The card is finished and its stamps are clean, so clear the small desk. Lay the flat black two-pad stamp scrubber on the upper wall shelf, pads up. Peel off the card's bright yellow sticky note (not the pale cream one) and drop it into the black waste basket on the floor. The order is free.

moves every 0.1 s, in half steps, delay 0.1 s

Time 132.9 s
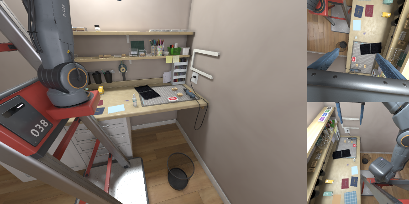C531 R451448467500600501477499597128e422432381

hold
R503516506499494501500
R506540517497484500500
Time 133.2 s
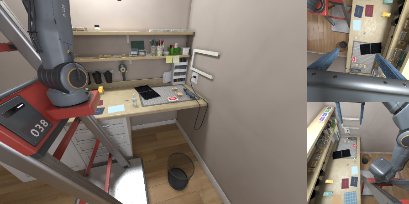C531 R451449467500600500476500597128e422432381

R511572529496472502500
R513598539494460503500
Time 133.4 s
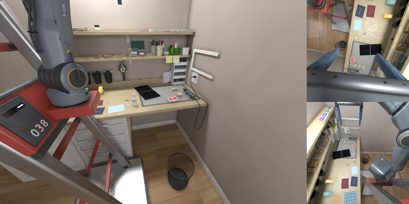C531 R452456470499600499466501594128e422432382

R518614546494454503500
R519620550494454503500
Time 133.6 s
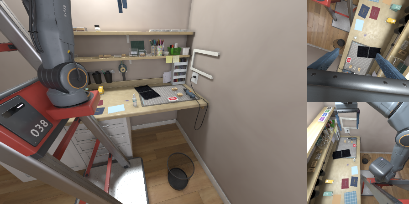C531 R454469475498600496450503587128e423432384

R518620549496456504500
R519624550496456504500
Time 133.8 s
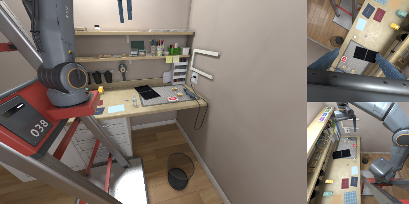C531 R456482481497600493436503577128e424434388

R519622550499456504500
R518622552500458503497
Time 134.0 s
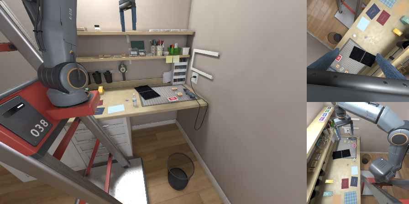C531 R458496486497600492424503565128e426436393

R518622552500460503500
R518622552499460504496
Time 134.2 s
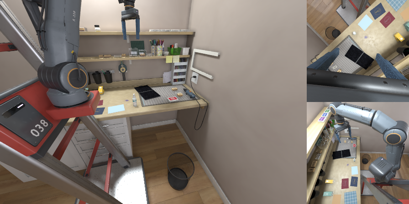C531 R460509492497600491415502552128e428439399

R521622551502462504500
R518622552502464504500
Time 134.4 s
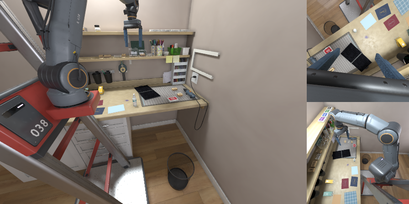C531 R462523497496599490408501539124e430443406

R518620552502466504500
R519622553503466503496
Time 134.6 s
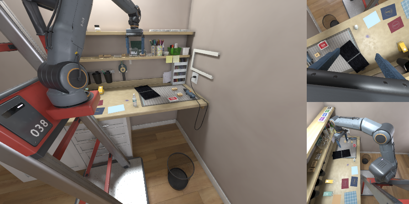C531 R464536503496599489404499527124e433447413

R521622551503466503500
R519620553504468501500
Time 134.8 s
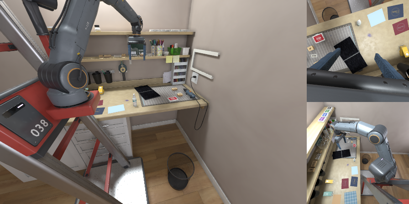C531 R467549508496599489401497514120e435453420

R518622554504470501500
R518620552504470501495
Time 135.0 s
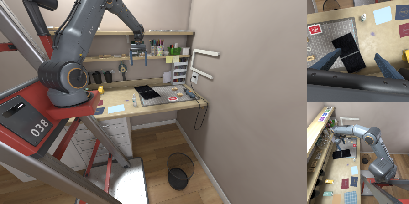C531 R469563514496599489400497502120e437460427

R521622554507470501500
R521622554507472501500
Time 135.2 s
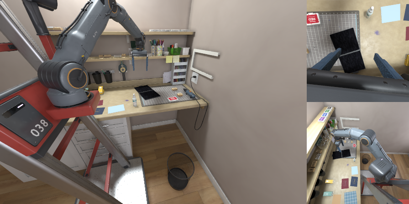C531 R471576520497599490401496490115e440469434

R521622554508474500500
R520622556508474500496
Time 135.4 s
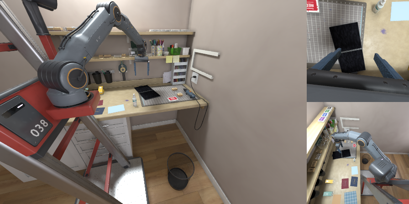C531 R473590526497600492402496480115e442478440

R519616553510474498500
R519614553511476497500
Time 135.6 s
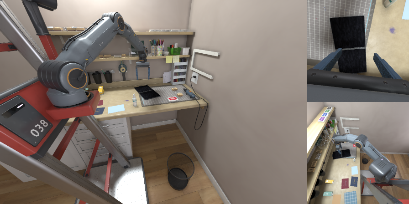C531 R475603532498600494405496470111e444488445

R516592545510480498500
R510566534507484498500
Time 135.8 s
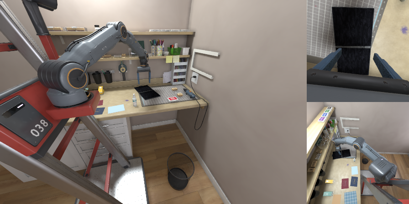C531 R477615537499600497408498461111e445497449

R507536520507492498500
hold
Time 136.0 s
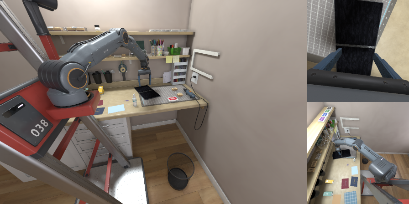C531 R478619539500600499409499459111e446501450

R501500501501500499500
hold
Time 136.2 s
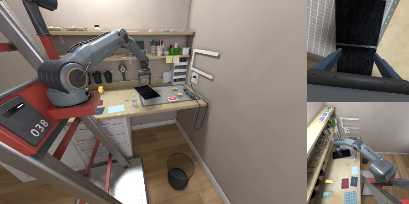C531 R478618539500600500409500459111e446501450

hold
R504512498
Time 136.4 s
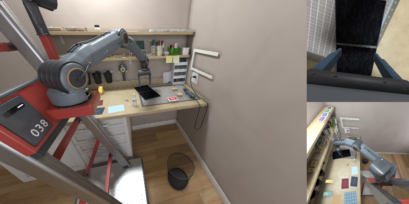C531 R478618539500600499409500459111e445501450

R510532492
R512548490
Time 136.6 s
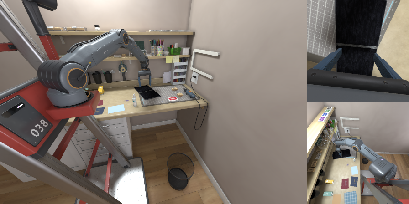C531 R479622538500600499409500459111e446503451

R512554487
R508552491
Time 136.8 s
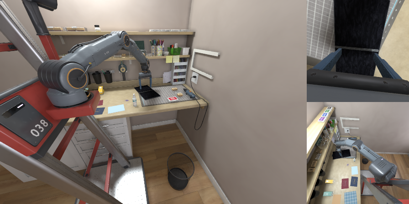C531 R480628537500600499409500459111e447506451

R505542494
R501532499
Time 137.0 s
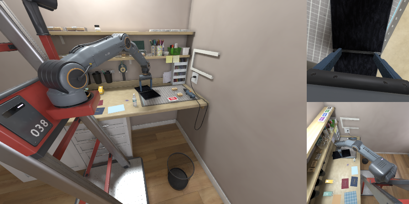C531 R481633536500600499409500459111e448509452

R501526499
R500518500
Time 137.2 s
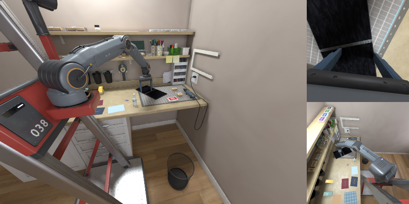C531 R481634537500600500409500459111e448510452

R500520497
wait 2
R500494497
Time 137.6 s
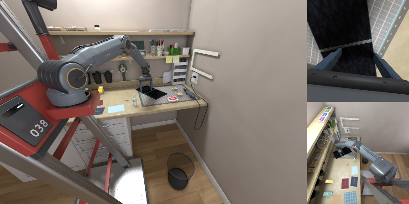C531 R481634537500600500409500459111e448510452

R504472498500498500500
R527462500500482500500
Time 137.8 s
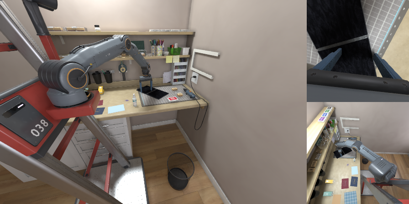C531 R481632536500600500409500458111e448508451

R552474499500466500500
R561494499500462500500
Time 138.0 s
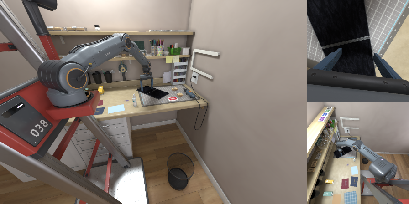C531 R487629536500600500415500447111e451508450

R552508499500466500500
R531524499500480500500
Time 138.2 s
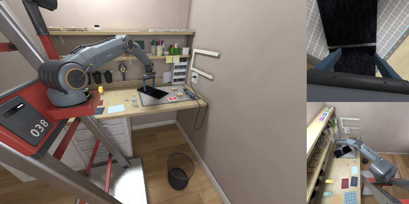C531 R493629536500600500423500436111e454512450

R510530501
R500530500
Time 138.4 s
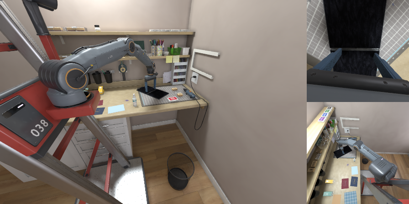C531 R494633536500600500425500434111e455515450

R500526500
hold
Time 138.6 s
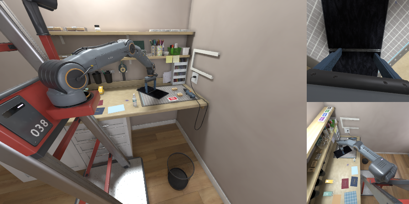C531 R494634536500600500425500434111e455516451

R500518497
hold
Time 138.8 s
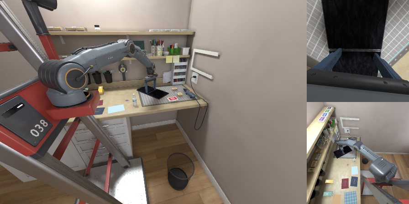C531 R494634536500600500425500434111e455516451

hold
R490514493500506500500
R480510490500512500500
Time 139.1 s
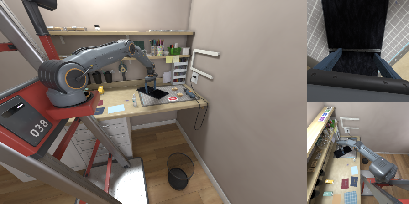C531 R493634536500600500423500436110e454515451

R465508482500520500500
R459508474500528500500
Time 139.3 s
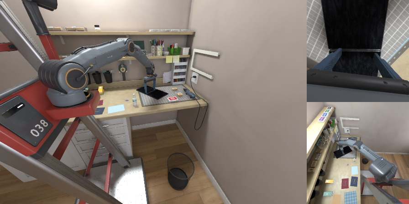C531 R491634535500600500420500440110e453512450

R457510464499534499500
R461510454499534499500
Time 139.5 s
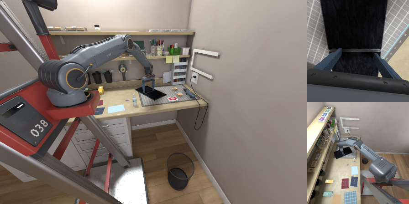C531 R486634531500600500413500451110e451506450

R470510443500532500500
R483510436500530500500
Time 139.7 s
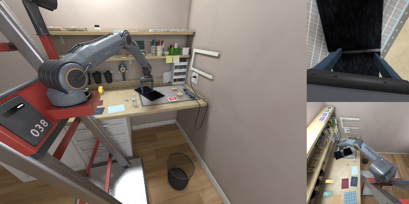C531 R483634526500600500408500461110e450500448

R493510431499528499500
R499510426499524499500
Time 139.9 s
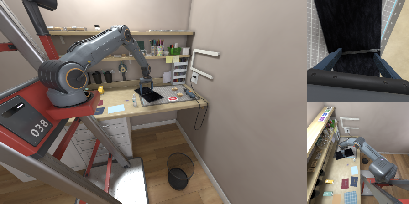C531 R482634520500600501404500471110e450495446

R506510425499522499500
R512510424497520500500
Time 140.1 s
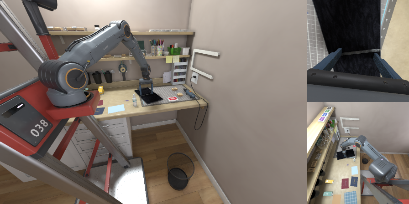C531 R483634512500600501402500480111e451490443

R515510424497518500500
R518510424499520499500
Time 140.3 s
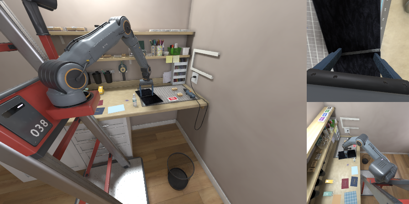C531 R484634505500600500401500486111e453486440

R516510423499520499500
R519510423497518500500
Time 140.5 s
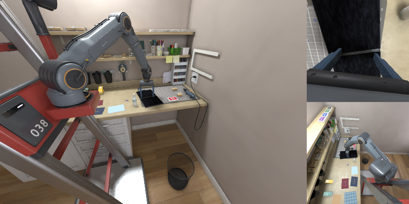C531 R486634497500600501400500494111e455482437

R518510424497518500500
R516510426497520500500
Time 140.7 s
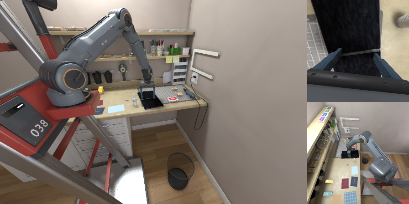C531 R488634490500600500400500501111e457479435

R515510424499522499500
R512510424500524500500
